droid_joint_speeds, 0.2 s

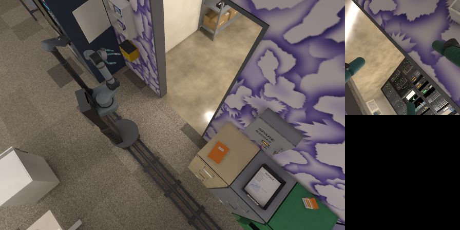R joints -31 -77 13 117 -81 84 111, 334 413 246, 78 15 -61, -10 99 12, 128. Torso joints 935. Base. Camera 290 -1004 1760, 17 34 -92, 90 -43 1

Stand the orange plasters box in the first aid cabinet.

[-0.01, -0.01, 0.00, 0.00, 0.00, 0.01, 0.00, 0.00, 0.000, 0.094, -0.290, -0.13]
